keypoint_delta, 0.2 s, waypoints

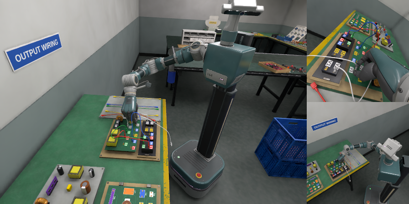R -68 569 688, 21 97 -8, -16 -5 -99, 0, tips 15 36 124, 16 56 125, 6 45 63, -10 43 56, -22 42 51. Base. Camera 1425, 3 54 84, 100 -5 0

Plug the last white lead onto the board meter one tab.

R503500501489502500489502500t501514495i503487495m500500500r500499500l500500500 B500500500
